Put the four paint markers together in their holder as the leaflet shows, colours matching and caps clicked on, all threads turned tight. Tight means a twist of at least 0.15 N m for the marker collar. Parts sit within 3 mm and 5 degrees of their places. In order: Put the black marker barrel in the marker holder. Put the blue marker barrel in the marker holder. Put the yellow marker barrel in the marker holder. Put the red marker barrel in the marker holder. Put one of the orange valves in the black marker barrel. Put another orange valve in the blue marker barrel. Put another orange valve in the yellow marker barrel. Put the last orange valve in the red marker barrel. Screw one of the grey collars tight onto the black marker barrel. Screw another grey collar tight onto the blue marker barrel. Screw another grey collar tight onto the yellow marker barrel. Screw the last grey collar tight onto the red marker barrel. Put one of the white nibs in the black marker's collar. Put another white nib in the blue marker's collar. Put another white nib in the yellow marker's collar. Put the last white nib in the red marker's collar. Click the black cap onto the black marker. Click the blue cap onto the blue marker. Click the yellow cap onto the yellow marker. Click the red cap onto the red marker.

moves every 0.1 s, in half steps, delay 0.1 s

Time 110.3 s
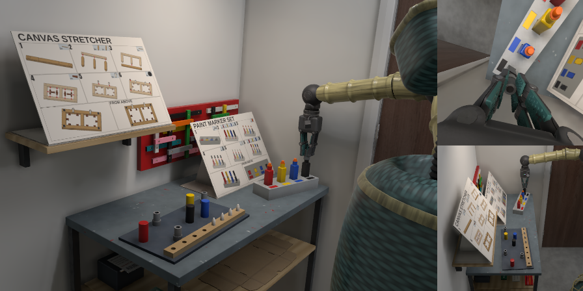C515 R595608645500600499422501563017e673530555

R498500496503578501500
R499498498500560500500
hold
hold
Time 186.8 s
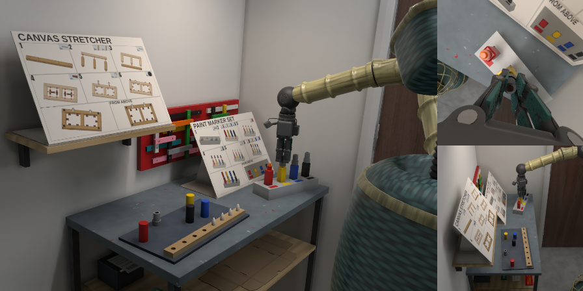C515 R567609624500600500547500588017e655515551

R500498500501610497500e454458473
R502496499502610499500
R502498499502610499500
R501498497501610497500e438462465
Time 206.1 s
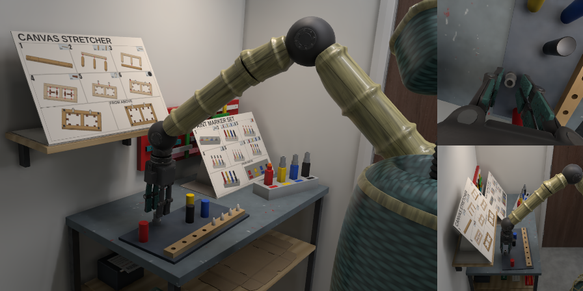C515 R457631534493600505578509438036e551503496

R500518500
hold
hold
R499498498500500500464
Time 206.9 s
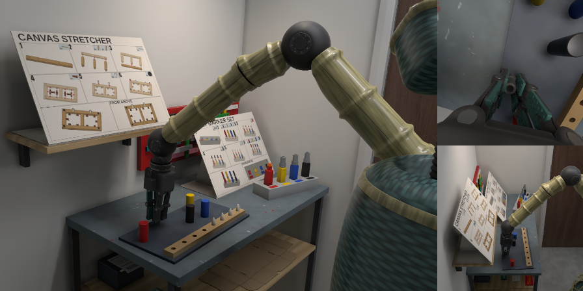C515 R457634534493600505578509438017e550504496

hold
R503486501502492499500
R509472505502480499500
R528454521501456497500
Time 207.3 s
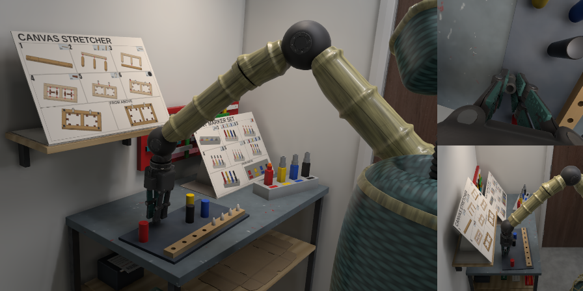C515 R457631535493600506582509443017e552503497

R549446541502434495500e576476570
R567450557502420495500
R578458563501416493500
R578464565501414493500
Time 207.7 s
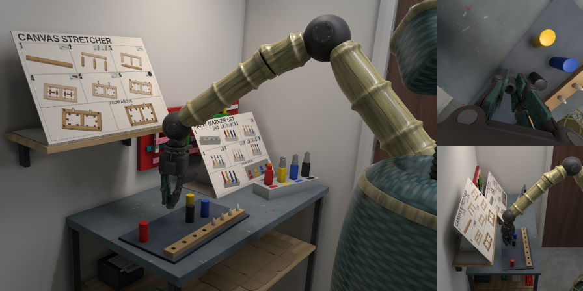C515 R471621546494600504600506496017e571498513

R578470565504412494500e601504588
R581472566502412495500e605510587
R580470564501414493500e604516581
R580470564502414495500e605522576
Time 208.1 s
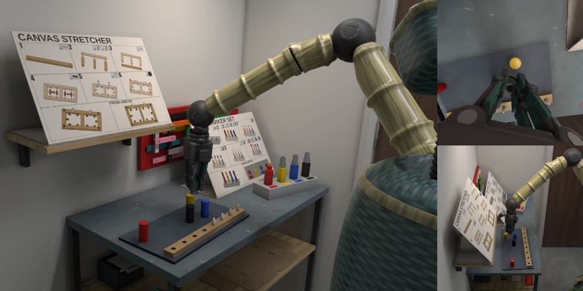C515 R489614560495600503582502558017e594500531

R580472564502414495500e604528570
R580470564502412495500e604532564
R579470567502412495500e599536557
R578470565500414496500e597538551
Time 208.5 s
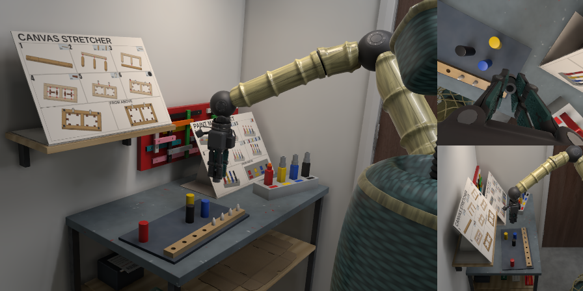C515 R507608574496600503529499596017e617507545

R578470565500414496500e594540544
R579470567500412496500e589542539
R578470565500412496500e585544534
R578470565500412496500e581544529
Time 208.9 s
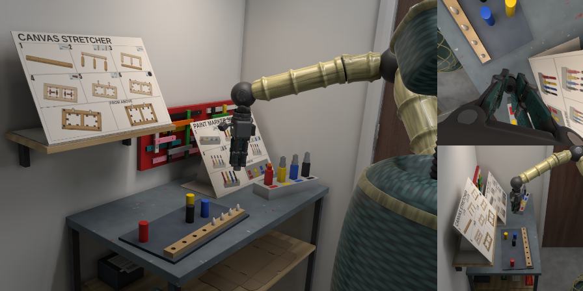C515 R525601588498600501465498594017e638516554

R578470565501412497500
R578470565501414497500
R578472563498416496500
R568482556498424496500e554540515
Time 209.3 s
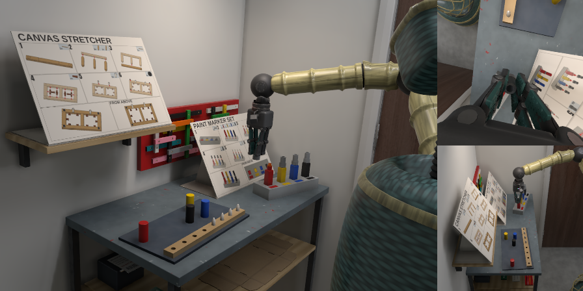C515 R542595602499600500415499553017e654525558

R556494548499436498500e545538514
R540512534501450497500e531530511
R523522519501464497500
R509526505501482497500
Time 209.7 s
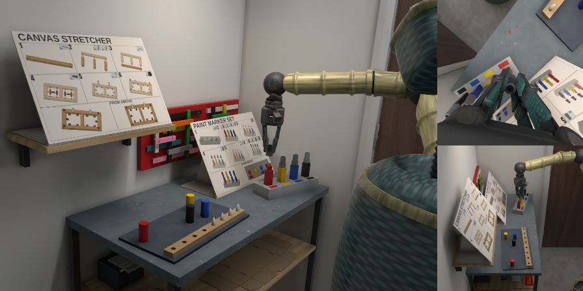C515 R552597610500600500401500517017e661532560

R503522501500494500500
hold
R499502498
hold
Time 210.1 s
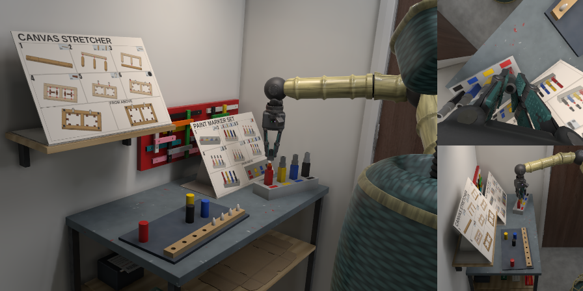C515 R553600611500600500401500514017e662533561

hold
hold
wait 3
R498498496
hold
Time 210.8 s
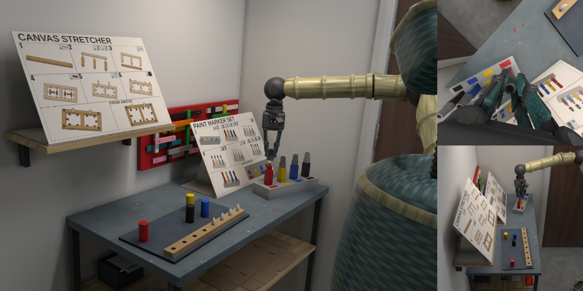C515 R552600610500600500401500515017e662533561

hold
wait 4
R500504504
R501510513
R502518516
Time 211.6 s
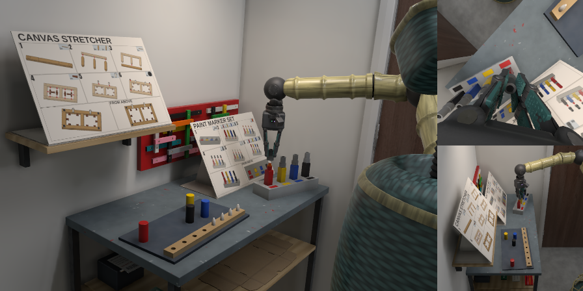C515 R552600611500600500401500514016e661533561

R502522516
R501526508
R501528502
R499522498
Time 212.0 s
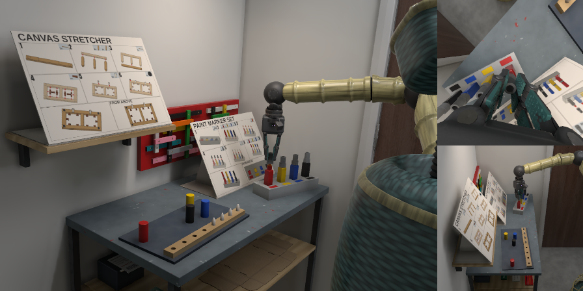C515 R553606614500600500401500514016e661535562

R499514498500508500500
R499506498500544500500e499498498
R499500498502582499500
R499500498502602499500
